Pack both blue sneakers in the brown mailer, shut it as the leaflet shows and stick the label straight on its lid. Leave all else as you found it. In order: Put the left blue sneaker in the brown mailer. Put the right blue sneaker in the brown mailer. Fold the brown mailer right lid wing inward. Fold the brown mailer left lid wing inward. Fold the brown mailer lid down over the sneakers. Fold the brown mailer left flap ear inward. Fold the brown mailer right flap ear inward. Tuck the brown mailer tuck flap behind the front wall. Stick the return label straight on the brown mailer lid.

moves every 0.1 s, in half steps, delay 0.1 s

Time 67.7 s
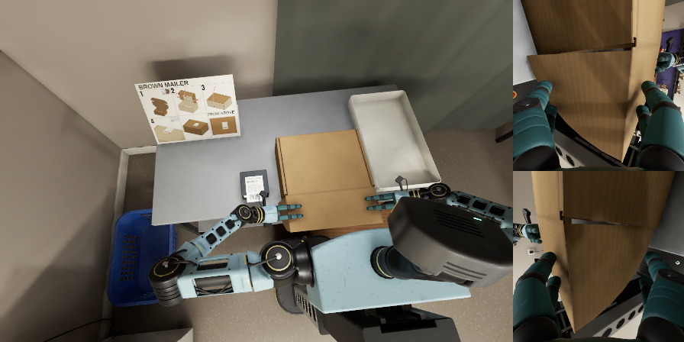C569 R610735307417555499554582518111t518439633i519566631m481565631r481439633e695659262 L525735298582555517557418494112t519562633i519434631m481434631r481561633e441661239

R494480479r500497499 L511480481t500504499r500506498
R490482480r500494498 L513482485
R483488485r500494498 L520488490
R479494489r500495498 L524494494r500502499
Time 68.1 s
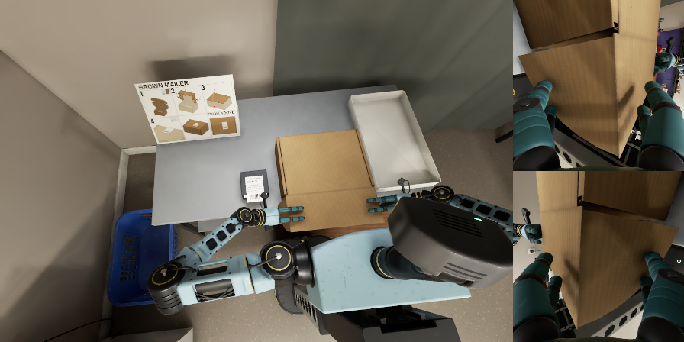C569 R609732304417556499554582518112t518435631i519566631m481566631r481439633e695657257 L526732295582555517557418494112t519566631i519434631m481433631r481564632e442660235

R481496495 L520496497
R488498497
hold
hold
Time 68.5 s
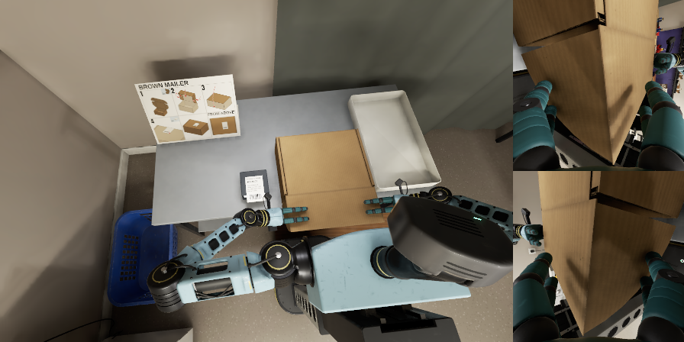C569 R606731303417556499554582518112t518434631i519566631m481566631r481434631e695657258 L529731294582555517557418494112t519566631i519434631m481433631r481566631e441660236

hold
R500510503 L501510504
R499518508 L499520508
R498526514 L498526514
